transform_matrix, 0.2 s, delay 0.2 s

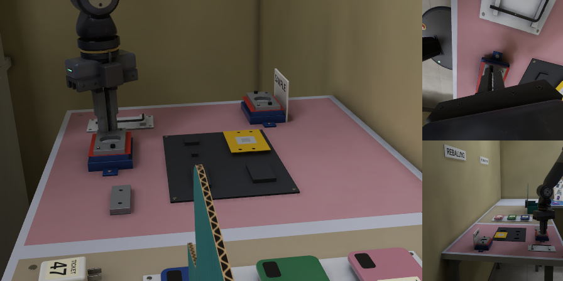R 404 9 49, 1 0 -100, 97 23 1, 7. Camera 204 -869 368, 38 85 -37, 91 -42 -2
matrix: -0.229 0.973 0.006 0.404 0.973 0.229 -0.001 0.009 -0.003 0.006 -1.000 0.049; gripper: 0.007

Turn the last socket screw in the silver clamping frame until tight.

matrix: 0.663 0.749 0.006 0.403 0.749 -0.663 -0.003 0.010 0.002 0.006 -1.000 0.049; gripper: 0.000
